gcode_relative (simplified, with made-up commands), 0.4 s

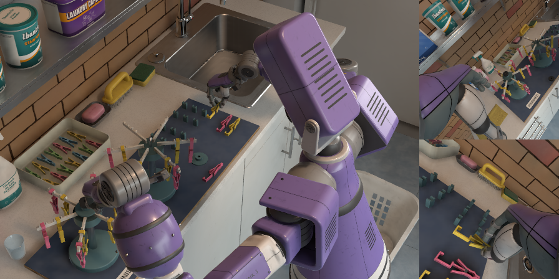R 513 -432 72, 0 0 -100, 100 -4 0, 7, tips 15 35 125, 24 56 125, 6 57 125, -10 42 56. L 329 399 449, 0 0 -100, -92 39 0, 90, tips 15 6 124, 23 -99 125, 6 -99 125, -10 -40 66. Base. Camera -263 1072 1477, 35 -65 -68, -88 -48 1

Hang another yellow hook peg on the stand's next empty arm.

T1 G91 G1 X1.0 Y34.3 Z8.5 A12.7 B1.0 C1.3 S0.0
T2 G91 G1 X0.0 Y0.0 Z0.0 A0.0 B0.0 C0.0 S90.2
